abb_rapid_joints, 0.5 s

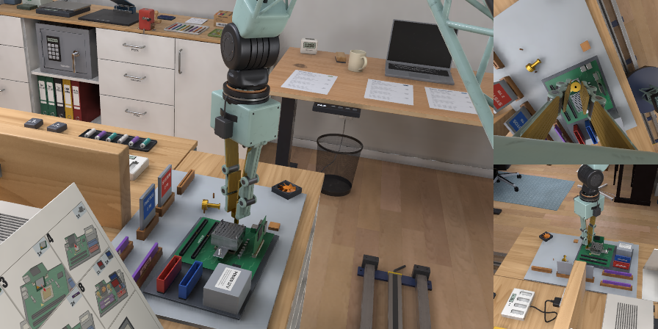R joints 50 42 111 0 27 -104, 500 -553 102, 0 0 -100, -81 59 0, 23. Torso joints 156. Base. Camera 290 388 682, 18 -87 -45, -97 -24 7
MoveAbsJ [49.6,42.0,110.6,0.0,27.2,-103.8], vmax, fine, tool0;
g_MoveTo 23.3;
Set_torso [155.8];
Set_base [0.0,0.0,0.0];

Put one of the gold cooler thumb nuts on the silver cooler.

MoveAbsJ [49.6,42.0,110.7,0.1,26.9,-57.1], vmax, fine, tool0;
g_MoveTo 0.2;
